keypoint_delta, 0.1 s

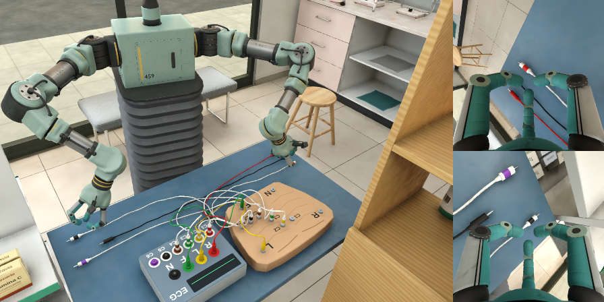R -420 870 730, -42 85 -31, -85 -26 46, 20, tips 0 -18 133, 16 9 133, -16 9 133. L 286 871 1099, 42 85 32, 20 26 -95, 20, tips 0 18 132, 15 -9 132, -15 -9 133. Base. Camera 929, 2 61 79, 100 -4 0

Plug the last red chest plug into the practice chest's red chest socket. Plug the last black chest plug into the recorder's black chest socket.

R488526505500498494493495498t500500500i500500500m500500499 L504524511503499498502496506t500500500i500500500m500500500 B500500500
